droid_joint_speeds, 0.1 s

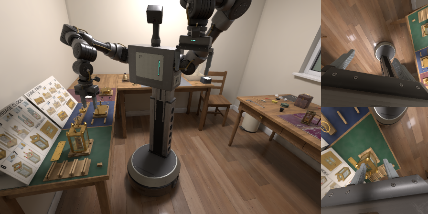R joints 113 17 -112 98 -72 20 150, 530 -137 253, -1 0 -100, -35 94 0, 50. L joints -16 147 35 103 -80 53 134, 424 375 514, 0 0 -100, 0 -100 0, 110. Torso joints 776. Base. Camera 1014 539 647, -80 -39 -46, -46 88 5

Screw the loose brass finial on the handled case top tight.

done
